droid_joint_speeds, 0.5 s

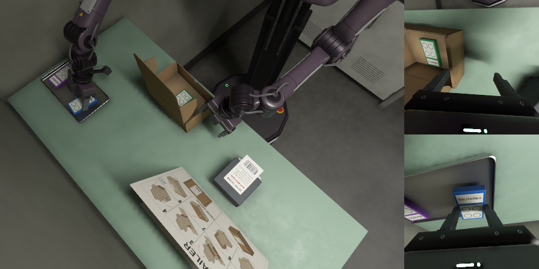R joints 48 53 -74 48 -31 -11 100, 590 -545 38, 43 -19 -88, 41 91 0, 55. L joints 6 -9 -18 86 -47 -76 46, 448 -62 86, 12 -34 -93, 36 89 -28, 100. Torso joints 865. Base. Camera 768 60 902, -30 -15 -94, -47 88 1

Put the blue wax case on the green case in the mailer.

[0.07, 0.55, 0.02, 0.88, -0.24, -0.19, 0.26, 0.53, 0.00, 0.00, 0.00, 0.00, 0.00, 0.00, 0.00, 0.09, 0.001, 0.000, 0.000, 0.000]
